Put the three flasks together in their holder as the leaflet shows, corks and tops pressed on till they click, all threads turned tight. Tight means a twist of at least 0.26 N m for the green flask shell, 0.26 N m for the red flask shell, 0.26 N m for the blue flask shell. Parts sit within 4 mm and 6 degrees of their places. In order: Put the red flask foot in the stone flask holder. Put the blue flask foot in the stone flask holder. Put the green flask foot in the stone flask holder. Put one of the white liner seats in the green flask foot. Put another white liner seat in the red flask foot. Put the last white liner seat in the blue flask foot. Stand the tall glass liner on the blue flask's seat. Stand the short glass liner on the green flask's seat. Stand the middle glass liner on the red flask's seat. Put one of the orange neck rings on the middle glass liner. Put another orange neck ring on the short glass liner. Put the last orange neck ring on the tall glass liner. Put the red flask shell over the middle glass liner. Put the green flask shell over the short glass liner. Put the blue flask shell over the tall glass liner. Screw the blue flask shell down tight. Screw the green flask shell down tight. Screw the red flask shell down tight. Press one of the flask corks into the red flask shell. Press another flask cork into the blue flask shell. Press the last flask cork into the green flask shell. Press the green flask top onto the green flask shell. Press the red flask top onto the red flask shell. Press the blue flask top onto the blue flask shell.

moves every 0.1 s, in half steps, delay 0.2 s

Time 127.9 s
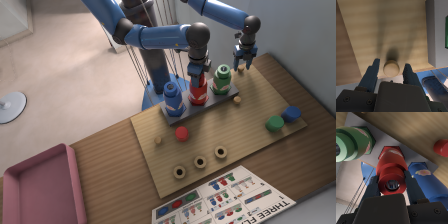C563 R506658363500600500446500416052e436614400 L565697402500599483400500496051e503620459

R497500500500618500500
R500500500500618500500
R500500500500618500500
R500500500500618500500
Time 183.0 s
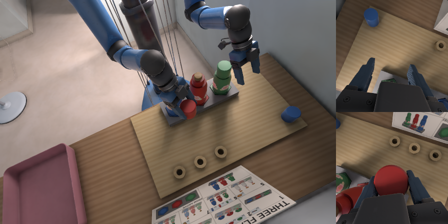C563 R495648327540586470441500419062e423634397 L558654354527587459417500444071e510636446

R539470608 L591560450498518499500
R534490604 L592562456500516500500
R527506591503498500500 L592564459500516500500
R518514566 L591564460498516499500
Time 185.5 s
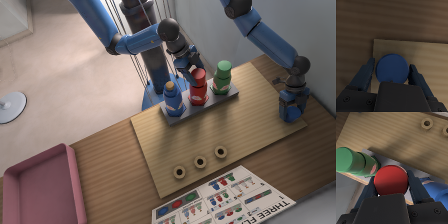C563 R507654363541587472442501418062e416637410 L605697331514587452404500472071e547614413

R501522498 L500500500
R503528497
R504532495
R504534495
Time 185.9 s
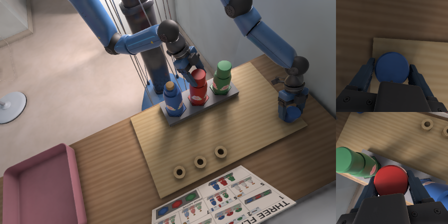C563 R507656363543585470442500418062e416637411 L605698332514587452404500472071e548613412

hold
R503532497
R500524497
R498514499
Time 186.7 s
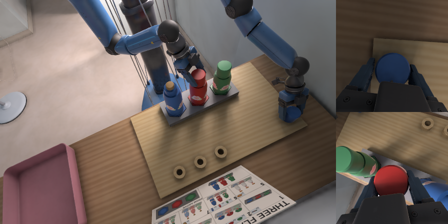C563 R507656363542586471443501418062e416637411 L605698331514587452404500472071e548613412

hold
hold
hold
hold
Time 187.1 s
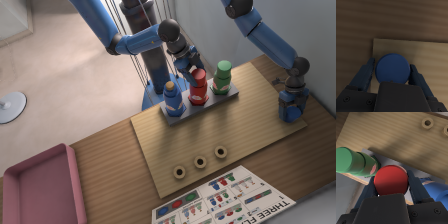C563 R507655363541587472443501418062e417637410 L605698331514587452404500472071e548613412

R499502502 L500500500500500500477
R499506502499500502518
hold
hold
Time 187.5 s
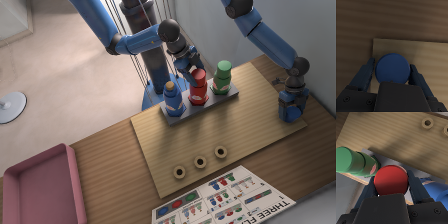C563 R507656363541587472443501418062e416637410 L605698331514587452404500472071e548613412

hold
R498500499500500500500
hold
R500498500 L500498500
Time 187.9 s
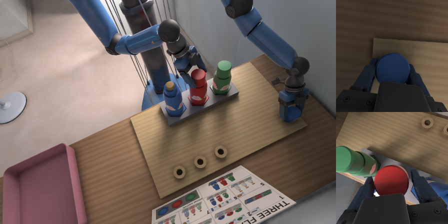C563 R507656363541587471443500418080e416637410 L605698331514587452404500472062e548613412

R499482502 L498490499500502500500
R499464502 L493480499499504502500
R500452500 L474474500499508502500
R498446499 L453468498500512500500
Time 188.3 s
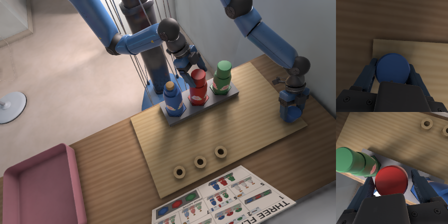C563 R507653363541587472443500418080e417637410 L605697331513587452404500473062e547613412

R490450490498500499500 L427454495498514499500
R480458474497500495500 L406444496498512499500
R465456451495500493500 L393440499500510500500
R450452431495500493500 L390436499500510500500
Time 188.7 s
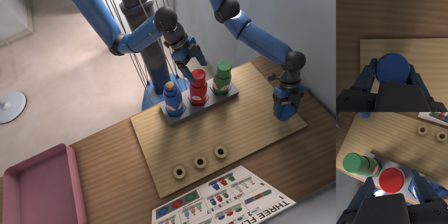C563 R506642361542586471443500418080e421636408 L593688330509586451402500482062e539622419

R444452416493500492500 L389436500500512500500
R442454407493500492500 L391436502502512501500
R439460404493502492500 L391436504500510503500
R440462403492502491500 L390436506499510502500
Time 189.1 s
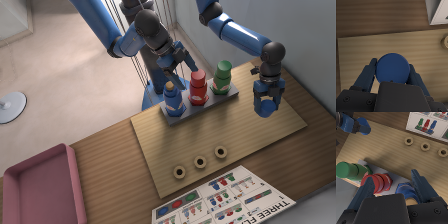C563 R495632345547582468443500418080e420636404 L569674331506587450401501490062e525630427

R440464403492500491500 L390438509500510500500
R439466404493500489500 L389436510502510501500
R442470412493502489500 L389436513502510501500
R451472424493502492500 L389438516499510502500
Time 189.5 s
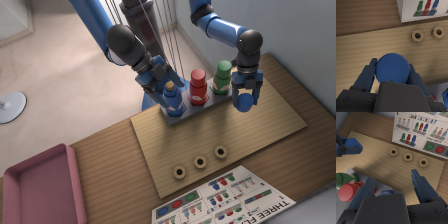C563 R482624324553577464443500418080e420634395 L545660332502587450400501497062e516633432

R466478447494500495500 L391440520499510502500
R478484470494500495500 L390442524502512501500
R490490487 L389444529502512501500
R497496497 L388446530500512500500
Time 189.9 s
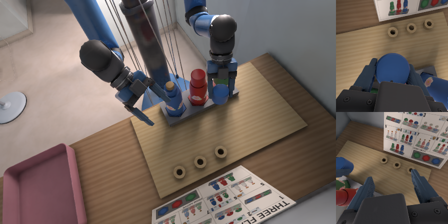C563 R472619309557572460443500418080e418632386 L521646337498586450400500504062e510634435

L386454534500514500500
L386462536500516503500
L391478536500516503500
L402496532502516501500
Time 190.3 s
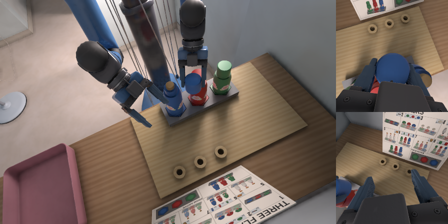C563 R471618308558571459443500418080e417632386 L496636344494587450401501513062e505635435

L428508522500514500500
L454512512500512500500
L479508504
hold
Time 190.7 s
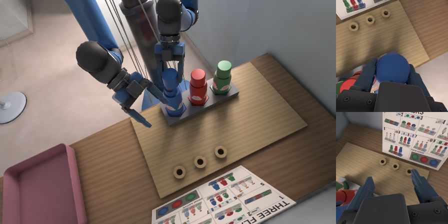C563 R471618308558571459443500418080e417632386 L478635350488587451403500524062e501635438

hold
L500500500
hold
L500508500
L500520500
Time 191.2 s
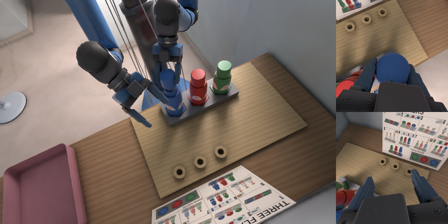C563 R471618308558571459443500418080e417632386 L477636350487587452403500526062e500635438

L502530501
L502538501
L502540501
L500538500
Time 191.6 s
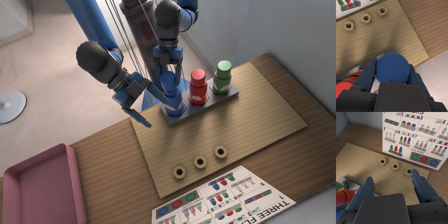C563 R471618308558571459443500418080e417632386 L477640350487587452403500526062e501636441

L500532500
L499524502
L500518500
L500516497
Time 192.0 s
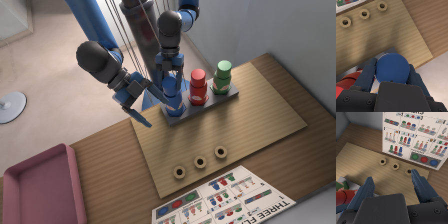C563 R471618308558571459443500418080e417632386 L477648350487587452403500526062e502636446

L500520497
L498528496
L499532494
L499534494
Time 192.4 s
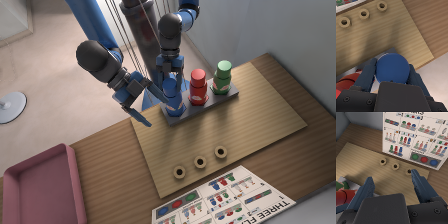C563 R471618309558571459443500418080e417632386 L477650350487586451403500526062e503636447

L499536494
hold
L500530497
L500520500
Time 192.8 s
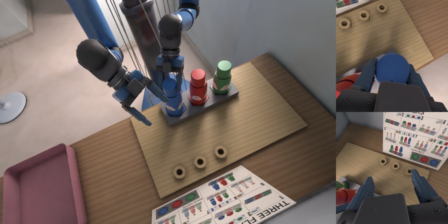C563 R471617309558571459443499418080e417632386 L477650350487585449403500526062e503637448

L502508501
L500496503
L500492503
L500490500
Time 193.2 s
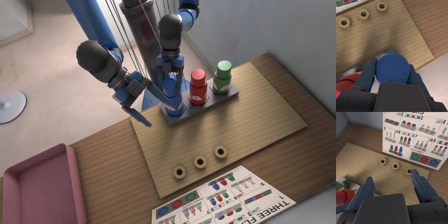C563 R471618308558571459443500418080e417632386 L477650350487586450403500526062e503637447

hold
L500494503
hold
hold
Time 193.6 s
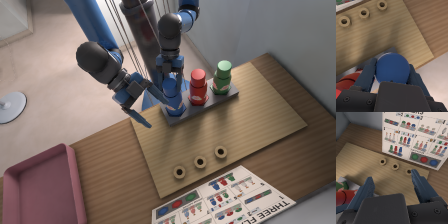C563 R471618308558571459443500418080e417632386 L477649350487587452403500526062e502637446

hold
L500502500
L499504502500500500518
L499502502
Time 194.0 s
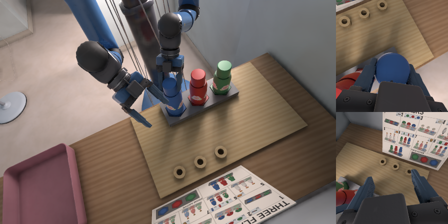C563 R471618308558571459443500418080e417632386 L477649350487587452403500526062e503637446

hold
hold
hold
hold
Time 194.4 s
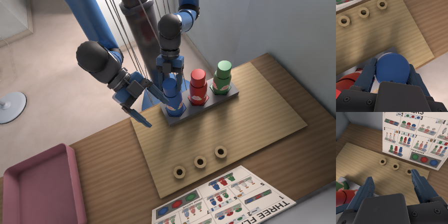C563 R471618308558571459443500418080e417632386 L477650350487587452403500526062e503637447

L502498501
L502484501
L500468500
L500450500
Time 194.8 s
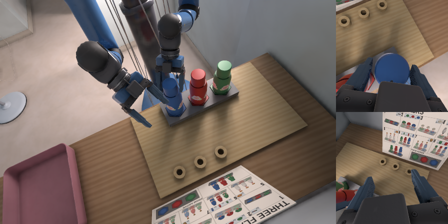C563 R471618308558571459443500418080e417632386 L477650350487587452403500526080e503637447

L500432500499500502500
L498410496487500503500
L497396495475500506500
L497398495471500507500
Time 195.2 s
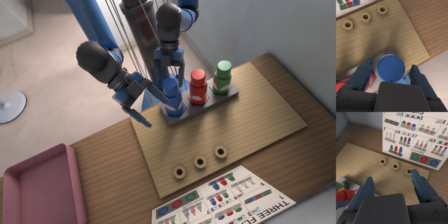C563 R471618308558571459443500418080e417632386 L477641350487586451403500526080e501636441

L498408496472500509500
L500434497481500505500
L500460497490500502500
L500482497
